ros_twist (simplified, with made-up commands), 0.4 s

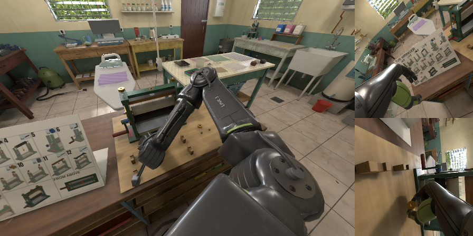R 403 -188 43, 15 -56 -82, 97 25 0, 11, tips 15 28 124, 15 63 125, 7 45 63, -10 43 56, -22 42 51. L 353 332 339, 0 -1 -100, -97 26 0, 40, tips 14 -20 124, 24 -74 126, 7 -75 125, -10 -40 66, -22 -40 59. Base. Head -41 42. Camera 86 -52 528, 56 -49 -67, -65 -76 0

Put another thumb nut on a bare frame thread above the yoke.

right_twist: {linear: {x: 0.000, y: -0.004, z: 0.016}, angular: {x: 0.68, y: 0.17, z: 0.00}}
right_gripper: {position: 0.000}
right_thumb: {thumb_x: 0.000, thumb_y: 0.000, thumb_z: 0.000}
right_index: {index_x: 0.000, index_y: 0.000, index_z: 0.000}
right_middle: {middle_x: 0.000, middle_y: 0.000, middle_z: 0.000}
right_ring: {ring_x: 0.000, ring_y: 0.000, ring_z: 0.000}
right_little: {little_x: 0.000, little_y: 0.000, little_z: 0.000}
left_twist: {linear: {x: 0.000, y: -0.001, z: 0.000}, angular: {x: 0.00, y: 0.00, z: 0.00}}
left_gripper: {position: 0.040}
left_thumb: {thumb_x: 0.000, thumb_y: 0.000, thumb_z: 0.000}
left_index: {index_x: 0.000, index_y: 0.000, index_z: 0.000}
left_middle: {middle_x: 0.000, middle_y: 0.000, middle_z: 0.000}
left_ring: {ring_x: 0.000, ring_y: 0.000, ring_z: 0.000}
left_little: {little_x: 0.000, little_y: 0.000, little_z: 0.000}
cmd_vel: {linear: {x: 0.000, y: 0.000}, angular: {z: 0.000}}
head: {pan: 0.00, tilt: 0.00}
